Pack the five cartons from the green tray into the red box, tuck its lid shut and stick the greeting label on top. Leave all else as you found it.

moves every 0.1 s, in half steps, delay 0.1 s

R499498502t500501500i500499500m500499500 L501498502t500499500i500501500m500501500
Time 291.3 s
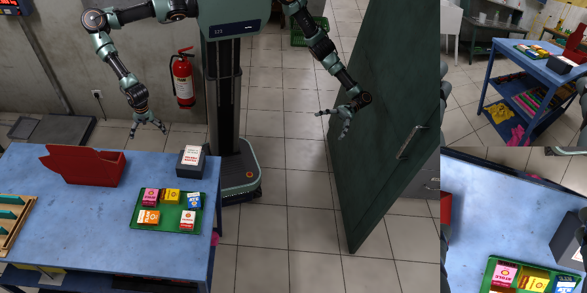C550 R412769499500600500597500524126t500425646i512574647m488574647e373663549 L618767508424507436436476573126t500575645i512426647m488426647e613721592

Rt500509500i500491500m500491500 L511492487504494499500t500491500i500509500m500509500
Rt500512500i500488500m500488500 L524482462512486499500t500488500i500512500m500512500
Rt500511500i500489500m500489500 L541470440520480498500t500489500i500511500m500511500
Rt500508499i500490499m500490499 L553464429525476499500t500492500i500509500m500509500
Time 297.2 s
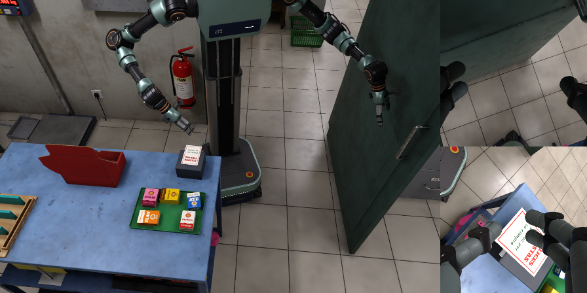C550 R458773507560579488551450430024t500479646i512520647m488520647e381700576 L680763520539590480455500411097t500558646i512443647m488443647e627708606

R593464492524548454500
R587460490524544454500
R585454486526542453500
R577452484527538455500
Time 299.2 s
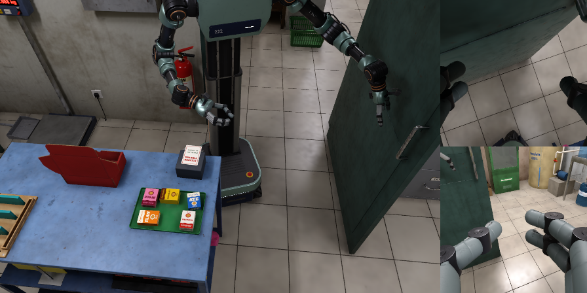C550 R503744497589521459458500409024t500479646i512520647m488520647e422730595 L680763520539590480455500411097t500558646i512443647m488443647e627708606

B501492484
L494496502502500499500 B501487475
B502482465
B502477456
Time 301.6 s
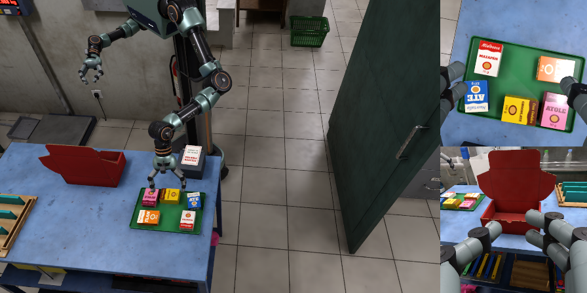C550 R334744566508521403400500492024t500479646i512520647m488520647e381730682 L441763422502590456400501496097t500558646i512443647m488443647e492708510

B501487475
B501492484
hold
hold
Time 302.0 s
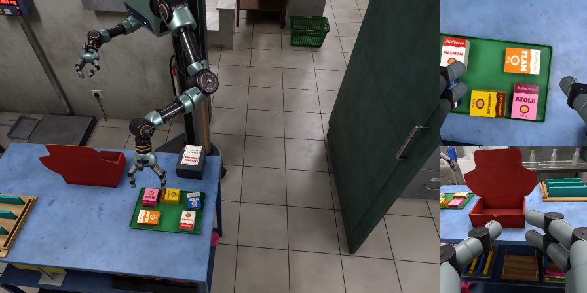C550 R327744576501521402400500499024t500479646i512520647m488520647e382730690 L424763425499590456400501503097t500558646i512443647m488443647e479709509

hold
hold
hold
hold
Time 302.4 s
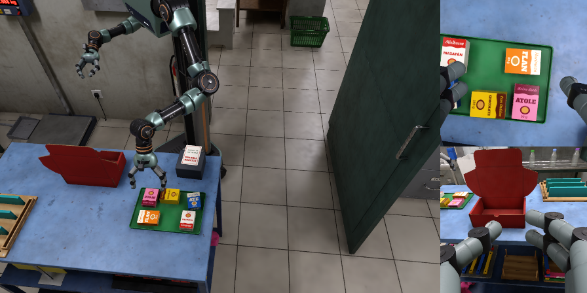C550 R328744575501521402400500499024t500479646i512520647m488520647e382730690 L425763424499590456400500503097t500558646i512443647m488443647e479708509

R499500504 L499498504
R501510504e500510500 L501508504e500512500
R501524502e500528500 L502524501e500528500
R501538502e500542500 L501538502e498542501
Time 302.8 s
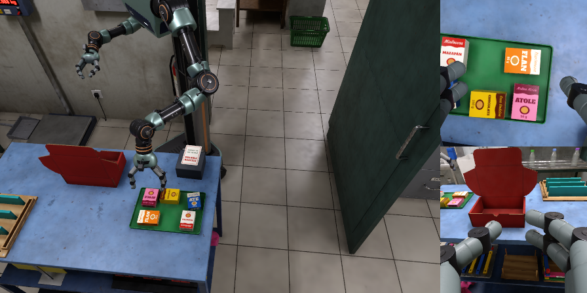C550 R328746575501521402400500499024t500479646i512520647m488520647e382731689 L425765425499590456400501503097t500558646i512443647m488443647e479709509

R501542502e500544500 L501542502e498544501
R501538502e500540500 L501536502e500540500
R501522504e500526500 L501520504e500526500
hold
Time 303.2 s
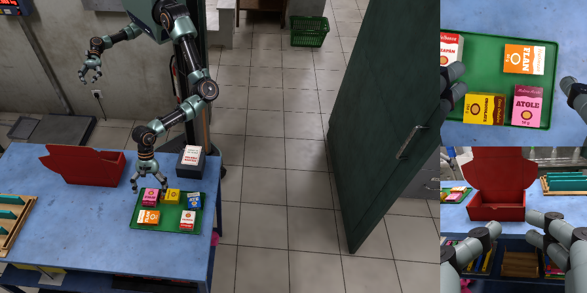C550 R327754575501521402400500499024t500479646i512520647m488520647e382739689 L425773424499590456400500503097t500558646i512443647m488443647e478718509

R501498504
hold
L501498502
hold
L493514498
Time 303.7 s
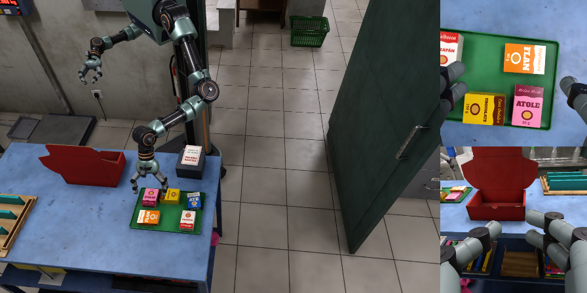C550 R328754575501521402400500499024t500479646i512520647m488520647e382741690 L425774425499590456400500503097t500558646i512443647m488443647e479719509

L483540492500502500500
L475564486
L472576481500504500500
L479582477
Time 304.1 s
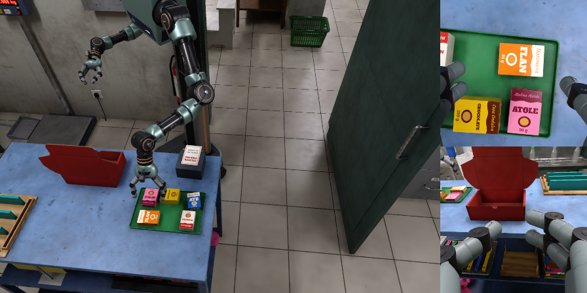C550 R328754575501521402400500499024t500479646i512520647m488520647e382741690 L422781422499590456400500504097t500558646i512443647m488443647e472723510

L489578476
L498564478498500501500
L501554481t500498500i500501500m500501500
L499544484t500493500i500505500m500505500
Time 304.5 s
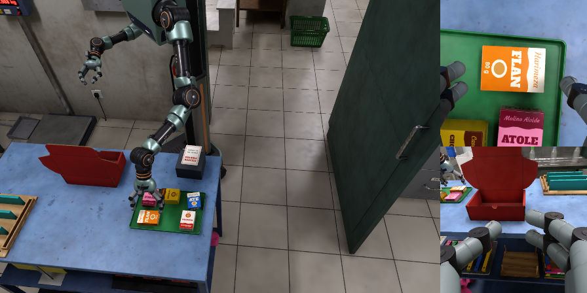C550 R327754575501521402400500499024t500479646i512520647m488520647e382741690 L419797417498590457400500505097t500558646i512443647m488443647e458727511

L500538485t500494500
L499528490i500505500m500505500
Li500505500m500505500
Li500505500m500505500
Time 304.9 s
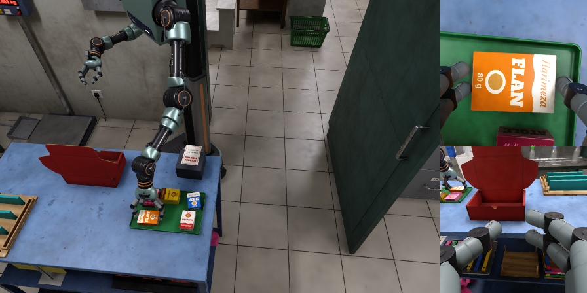C550 R328754575501521402400500499024t500479646i512520647m488520647e382741690 L419806414498590457400500505087t500552645i512448647m488448647e449725508

Lt500498500i500505500m500505500
Lt500497500i500505500m500505500
Lt500499500i500501500m500501500
Lt500496500i500503500m500503500
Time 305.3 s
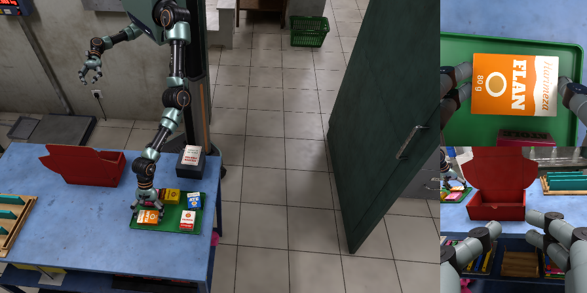C550 R328754575501521402400500499024t500479646i512520647m488520647e382741690 L419806414498590456400500505082t500552645i512452646m488452646e449725508

Lt500493500i500505500m500505500
hold
Lt500492500i500507500m500507500
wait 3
L499496504
L499494504
hold
L501496502
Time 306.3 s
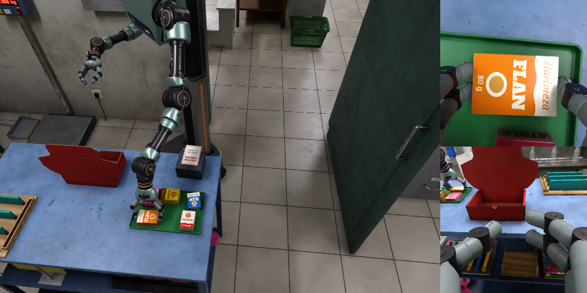C550 R328754575501521402400500499024t500479646i512520647m488520647e382741690 L418806414498590456400500505080t500551645i512453647m488453647e449725508

hold
L501490502
L501464502
L502436506
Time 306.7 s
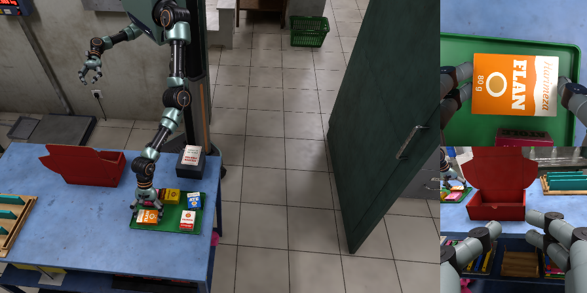C550 R327754575501521402400500499024t500479646i512520647m488520647e382741690 L418805414498590456400500505080t500551645i512453647m488453647e450725508

L501418516
L500420537
L499440571500502500500
L495462599500504500500
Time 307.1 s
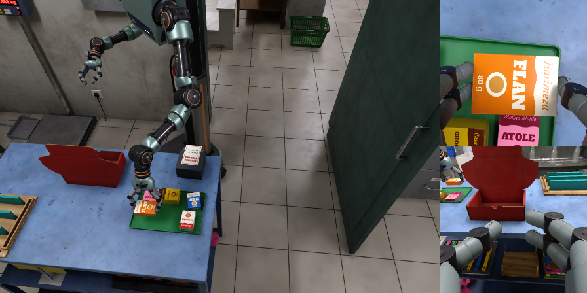C550 R328754575501521402400500499024t500479646i512520647m488520647e382741690 L418790418498590456400500505080t500551645i512453647m488453647e461726510

L489474615500504500500
L480476614501504502500
L471478608
L459478605
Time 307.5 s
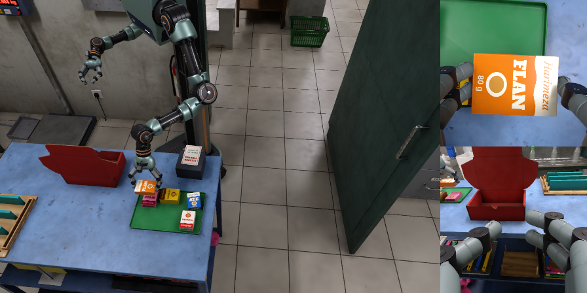C550 R328754575501521402400500499024t500479646i512520647m488520647e382741690 L416785441496590456400500508080t500551645i512453647m488453647e476728518

L447482598
L435484591
L422488578
L410488565
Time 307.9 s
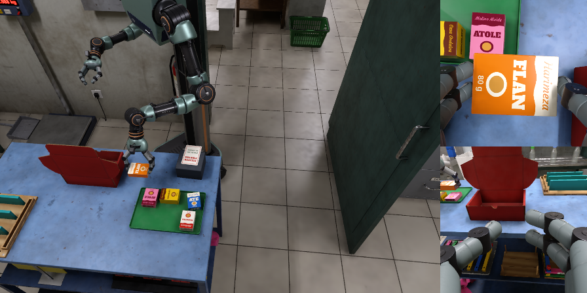C550 R328754575501521402400500499024t500479646i512520647m488520647e382741689 L404782461496590456400500508080t500551645i512453647m488453647e473736529

L399492546
L392496529
L385500520
L388500517500502500500
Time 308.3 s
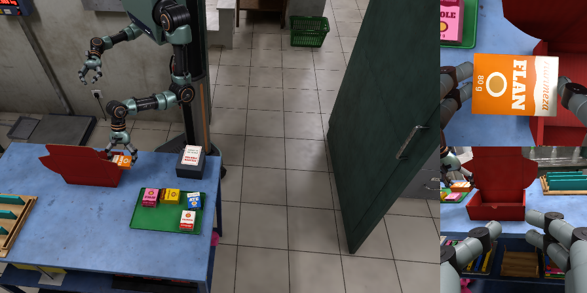C550 R327754575501521402400500499024t500479646i512520647m488520647e382741689 L383781469496590456400500508080t500551645i512453647m488453647e449745542

L390500515
L394498514
L410498511
L438498509
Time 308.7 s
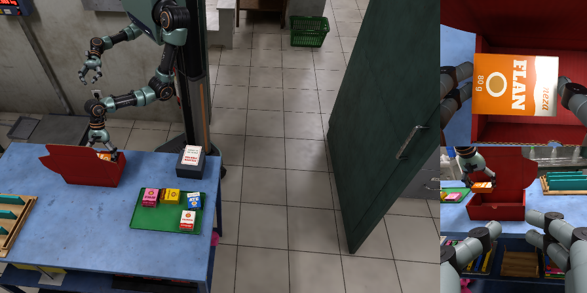C550 R327754575501521402400500499024t500479646i512520647m488520647e382741690 L360781472496590457400500509080t500551645i512453647m488453647e425742546

L468498505
L490498503
hold
hold
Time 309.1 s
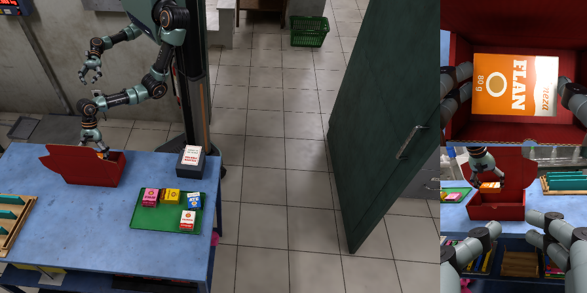C550 R327754575501521402400500499024t500479646i512520647m488520647e382741690 L353781472496590456400500509080t500551645i512453647m488453647e418740547

hold
hold
L504498499
hold
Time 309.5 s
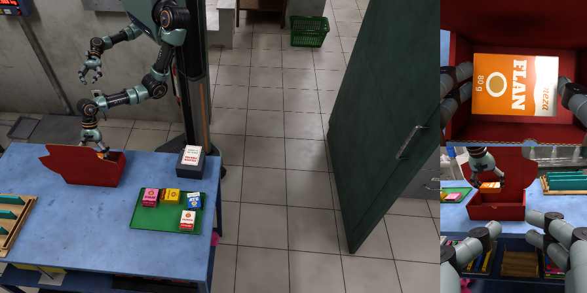C550 R327754575501521402400500499024t500479646i512520647m488520647e382741690 L353781472496590456400500509080t500551645i512453647m488453647e418740547

L504498499
hold
hold
L502502499
L502524491
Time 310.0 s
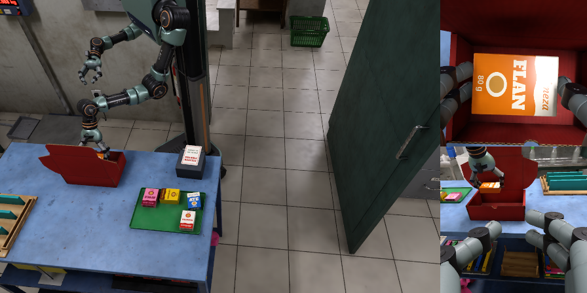C550 R327754575501521402400500499024t500479646i512520647m488520647e382741690 L354782472496590456400500509080t500551645i512453647m488453647e418740547

L501550481
L499566473
L498572471
L500566479
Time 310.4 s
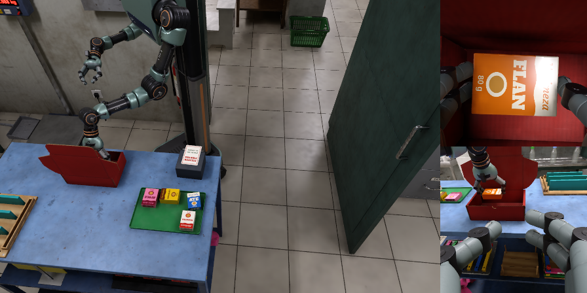C550 R327754575501521402400500499024t500479646i512520647m488520647e382741690 L353793468496590457400500509080t500551645i512453647m488453647e418739543

L501554489
L501544498
L502538499t500494500i500504500m500504500
L502522501t500498500i500502500m500501500
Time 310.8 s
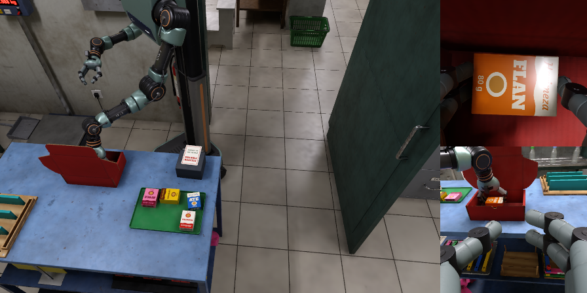C550 R327754575501521402400500499024t500479646i512520647m488520647e382741690 L353804465496590457400500509080t500551645i512453647m488453647e417737540

Lt500501500i500499500m500499500
Lt500502500i500498500m500498500
Lt500503500i500496500m500497500
Lt500504500i500496500m500496500
Lt500503500i500496500m500496500
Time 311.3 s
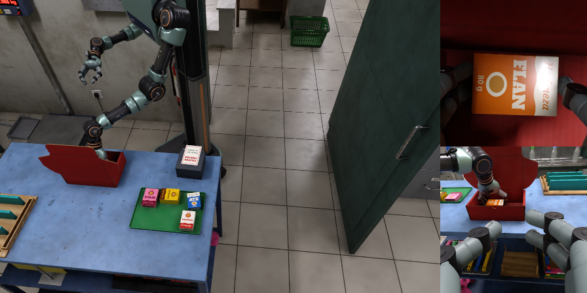C550 R327754575501521402400500499024t500479646i512520647m488520647e382741690 L353806465496590456400500509085t500553645i512451647m488451647e417737539

Lt500501500m500497500
Lt500499500
hold
Lt500499500
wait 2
L501466504
L502432508
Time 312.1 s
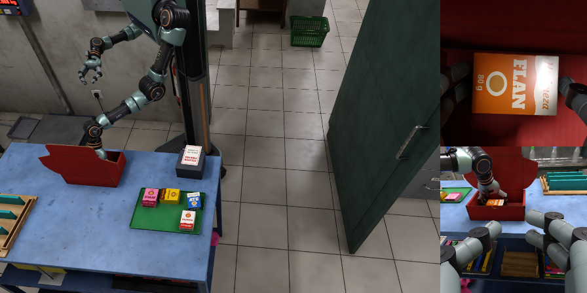C550 R327754575501521402400500499024t500479646i512520647m488520647e382741690 L353806465496590456400500509090t500554645i512447647m488448647e417737539

L504404522
L516402533t500501500i500499500m500498500
L546412529504500499500
L578430511508500498500m500499500
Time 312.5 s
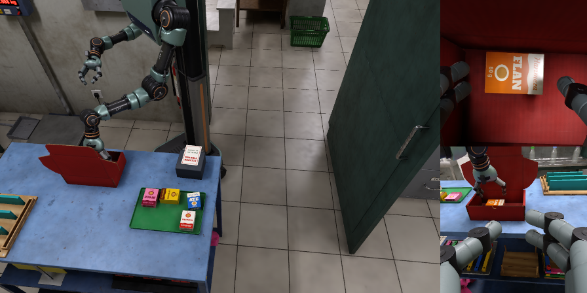C550 R327754575501521402400500499024t500479646i512520647m488520647e382741690 L354790469495590456400499509090t500555645i512447647m488447647e419740544

L602450494510500497500i500499500
L612464483512500499500
L616478475512500499500
L615484471512498499500
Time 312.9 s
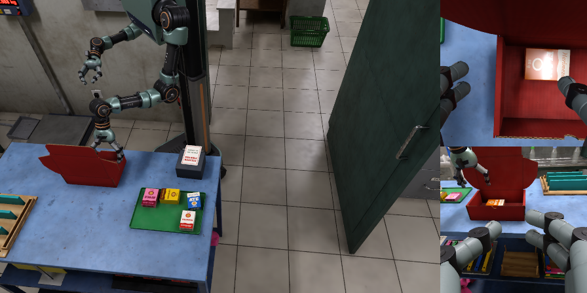C550 R327754575501521402400500499024t500479646i512520647m488520647e382741690 L372778470496592462400500509092t500555645i512447647m488446647e435743541

L616492469512498499500
L613498466512498499500
L614504461510498499500
L611508460510498499500
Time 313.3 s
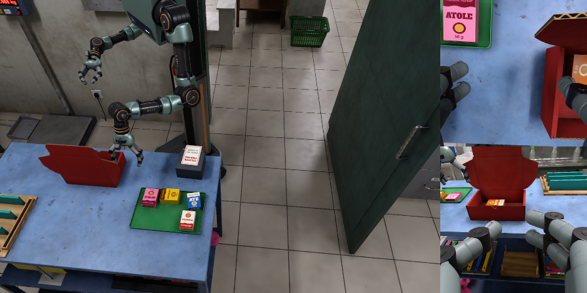C550 R327754575501521402400500499024t500479646i512520647m488520647e382741690 L396777463497595470400500509092t500555645i512446647m488446647e460738527

L609508461510498499500
L611508460510498499500
L608508463510500499500
L608508463510500499500
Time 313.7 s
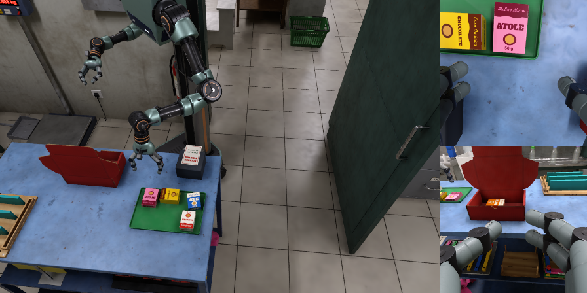C550 R328754575501521402400500499024t500479646i512520647m488520647e382741690 L419779455498597476400500507092t500555645i512446647m488446647e484722515

L589506468508498500500
L568502476506498500500
L536500488
L513498496
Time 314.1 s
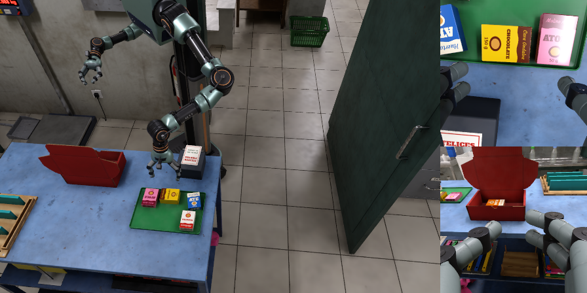C550 R328754575501521402400500499024t500479646i512520647m488520647e382741689 L437781448498598482400500506092t500555645i512446647m488446647e496703509

hold
hold
hold
hold
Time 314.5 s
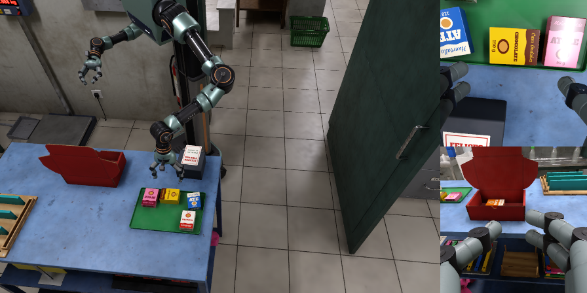C550 R328754575501521402400500499024t500479646i512520647m488520647e382741689 L439781447499598483400500506092t500555645i512446647m488446647e497701508

L499496504
L500496506
hold
hold
hold
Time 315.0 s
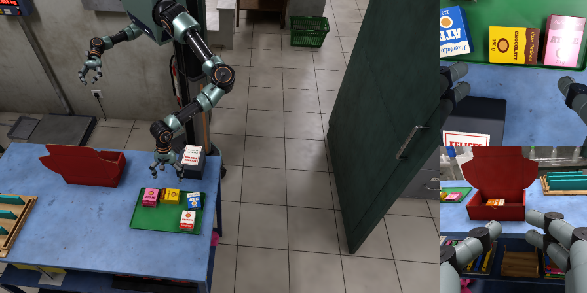C550 R328754575501521402400500499024t500479646i512520647m488520647e382741689 L439781448499598483400500506092t500555645i512446647m488446647e497701508

L500522492
L499546482
L498562478
L497562476
L498556480
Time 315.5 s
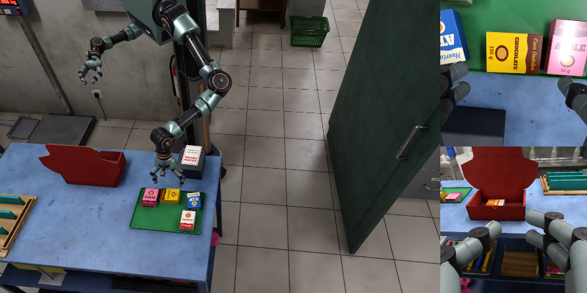C550 R328754575501521402400500499024t500479646i512520647m488520647e382741689 L439788444498599483400499506092t500555645i512446647m488446647e492712512

L498546484t500495500i500504500m500504500
L501538487t500494500i500505500m500505500
L500534492i500505500m500505500
L501518496i500505500m500505500
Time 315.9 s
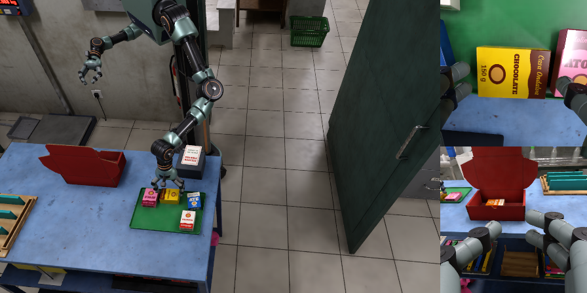C550 R328754575501521402400500499024t500479646i512520647m488520647e382741689 L438799440498599483400499506086t500552645i512449647m488449647e482721514

Li500505500m500505500
Lt500498500i500505500m500505500
Lt500497500i500505500m500505500
L501498502t500501500i500501500m500501500
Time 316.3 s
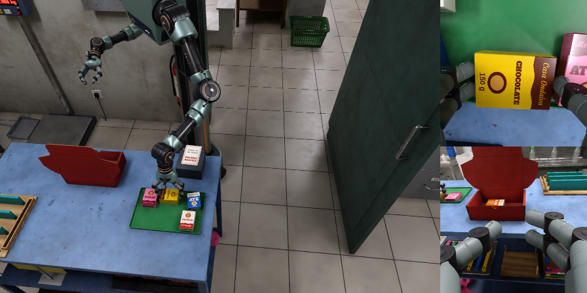C550 R328754575501521402400500499024t500479646i512520647m488520647e382741690 L438802439498599483400500506078t500550645i512454647m488454647e480723514

Lt500497500i500502500m500502500
Lt500493500i500505500m500504500
hold
Lt500492500i500506500m500506500
Lm500507500
L501492502
L501466502i500506500
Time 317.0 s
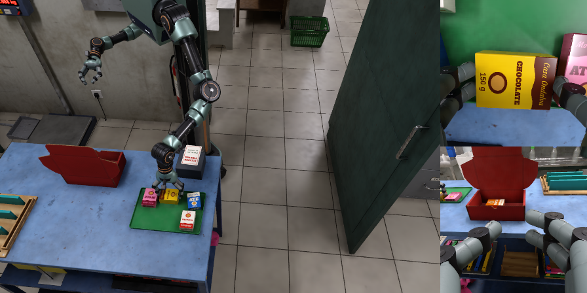C550 R328754575501521402400500499024t500479646i512520647m488520647e382741689 L438802439499598483400500506076t500548645i512455647m488455647e480723514

L497438505
L480424516
L457428531500502500500
L432442544
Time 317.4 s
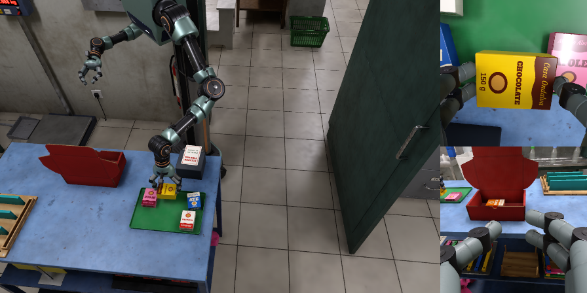C550 R328754575501521402400500499024t500479646i512520647m488520647e382741689 L436791441499598483400500506076t500549645i512456647m488456647e485718512

L414458556
L405468560500502500500
L404468563
L405468562
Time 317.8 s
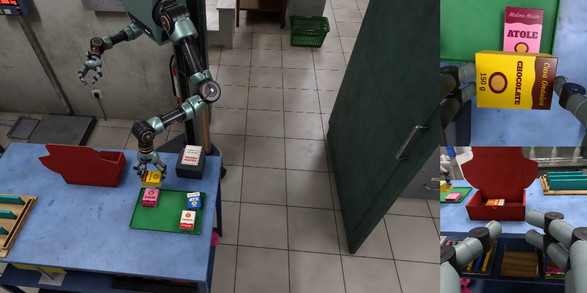C550 R328754575501521402400500499024t500479646i512520647m488520647e382741689 L418783452499598482400500508076t500549645i512456647m488456647e480723514

L407468562
L405472560500502500500
L402476557
L401484555
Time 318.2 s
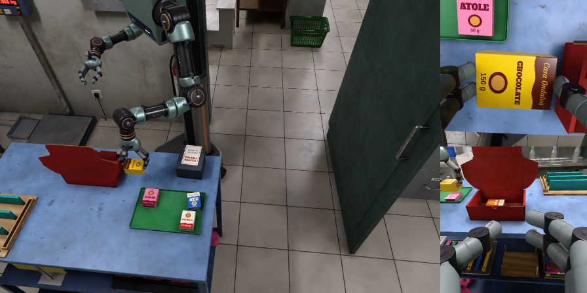C550 R328754575501521402400500499024t500479646i512520647m488520647e382741690 L399777464499598482400500509076t500549645i512456647m488456647e464734521

L397490554
L396498550
L393500549
L395502547
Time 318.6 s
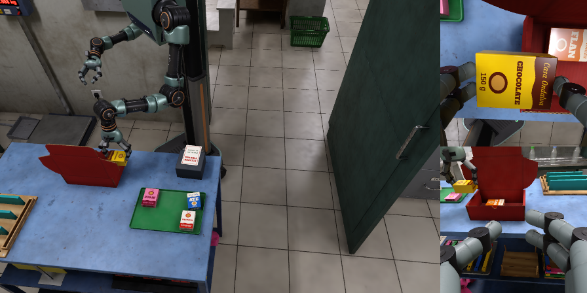C550 R327754575501521402400500499024t500479646i512520647m488520647e382741690 L377776474499598483400500509076t500549645i512456647m488456647e440741531

L401504545
L417504536
L435502529
L465498516
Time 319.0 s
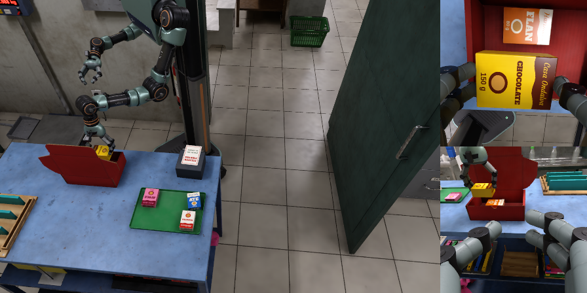C550 R327754575501521402400500499024t500479646i512520647m488520647e382741690 L358778482499598483400501509076t500549645i512456647m488456647e420739541

hold
hold
hold
hold
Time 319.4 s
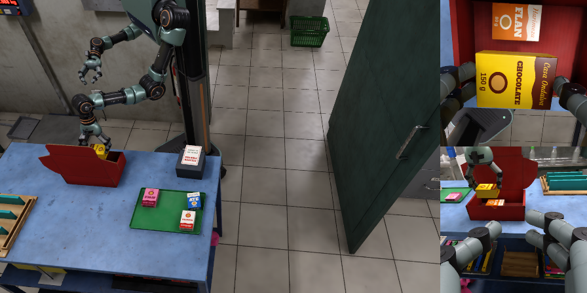C550 R327754575501521402400500499024t500479646i512520647m488520647e382741690 L355778483499598482400500509076t500549645i512456647m488456647e416738542

hold
L502498499
L504500499
hold
hold
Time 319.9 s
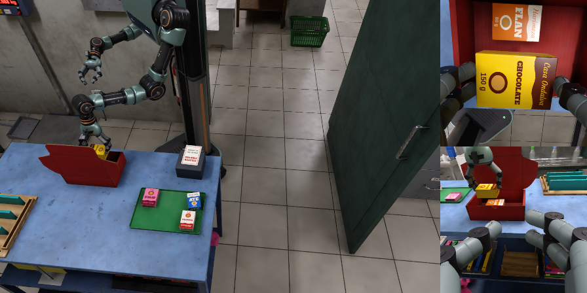C550 R327754575501521402400500499024t500479646i512520647m488520647e382741690 L355778483499598482400500509076t500549645i512456647m488456647e416738542

L502496501
hold
L502512499
L501538498
L501560496
